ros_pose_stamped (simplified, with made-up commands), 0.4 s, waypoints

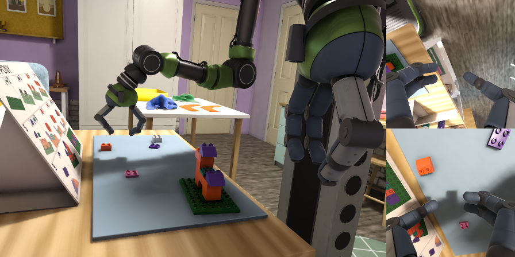R 538 -150 74, 0 2 -100, -99 17 1, 43, tips 0 -30 129, 12 29 130, -12 30 130. L 416 470 191, 1 1 -100, 43 90 1, 43, tips 0 31 129, 12 -30 131, -12 -30 130. Base. Camera 617 661 278, -35 -91 -21, -94 34 7
right_pose: {position: {x: 0.5376, y: -0.1502, z: 0.0742}, orientation: {x: -0.645, y: 0.764, z: 0.009, w: 0.005}}
right_gripper: {position: 0.0427}
right_thumb: {thumb_x: 0.0000, thumb_y: -0.0303, thumb_z: 0.1293}
right_index: {index_x: 0.0115, index_y: 0.0292, index_z: 0.1301}
right_middle: {middle_x: -0.0115, middle_y: 0.0297, middle_z: 0.1304}
left_pose: {position: {x: 0.4160, y: 0.4705, z: 0.1913}, orientation: {x: 0.223, y: 0.975, z: 0.004, w: 0.002}}
left_gripper: {position: 0.0432}
left_thumb: {thumb_x: 0.0000, thumb_y: 0.0306, thumb_z: 0.1294}
left_index: {index_x: 0.0115, index_y: -0.0297, index_z: 0.1307}
left_middle: {middle_x: -0.0115, middle_y: -0.0297, middle_z: 0.1303}
base: {forward: 0.0000, left: 0.0000, turn_left: 0.000}

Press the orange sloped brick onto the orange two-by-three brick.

right_pose: {position: {x: 0.5766, y: -0.2197, z: 0.0526}, orientation: {x: -0.640, y: 0.768, z: -0.001, w: 0.001}}
right_gripper: {position: 0.0428}
right_thumb: {thumb_x: 0.0000, thumb_y: -0.0302, thumb_z: 0.1292}
right_index: {index_x: 0.0115, index_y: 0.0295, index_z: 0.1302}
right_middle: {middle_x: -0.0115, middle_y: 0.0298, middle_z: 0.1303}
left_pose: {position: {x: 0.4160, y: 0.4705, z: 0.1912}, orientation: {x: 0.222, y: 0.975, z: 0.004, w: 0.002}}
left_thumb: {thumb_x: 0.0000, thumb_y: 0.0307, thumb_z: 0.1293}
left_index: {index_x: 0.0115, index_y: -0.0298, index_z: 0.1306}
left_middle: {middle_x: -0.0115, middle_y: -0.0298, middle_z: 0.1302}
base: {forward: -0.0001, left: -0.0001, turn_left: 0.000}
